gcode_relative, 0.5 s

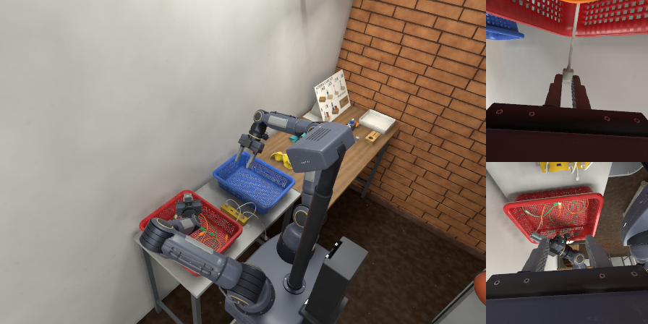R 455 -234 1151, 0 56 -83, -100 0 0, 56. L 598 -10 986, 76 -60 -26, 62 78 0, 14. Base. Camera -246 674 2157, 46 -60 -66, -76 -65 6

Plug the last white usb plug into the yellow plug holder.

T2 G91 G1 X-0.7 Y0.4 Z113.9 A-3.0 B-3.9 C0.4 S0.0
